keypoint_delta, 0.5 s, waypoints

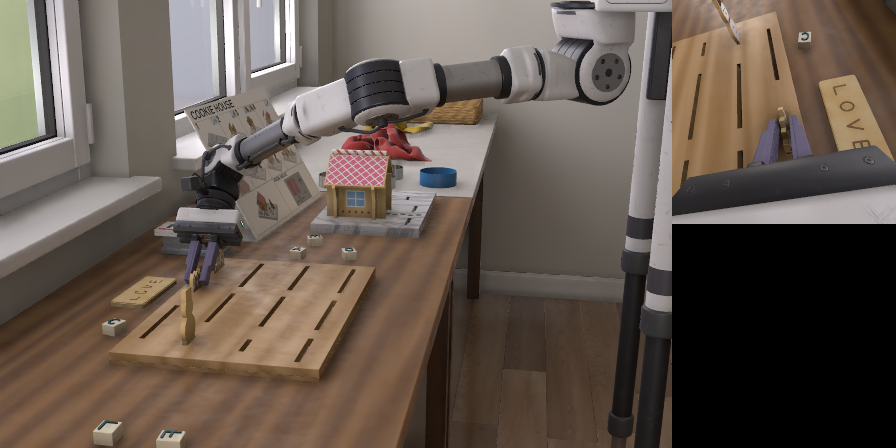R -234 475 1428, -15 70 -69, -98 0 21, 16. Base. Camera 511, 0 26 97, 100 0 0

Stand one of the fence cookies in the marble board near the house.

R500498500491500502509500498 B500500500
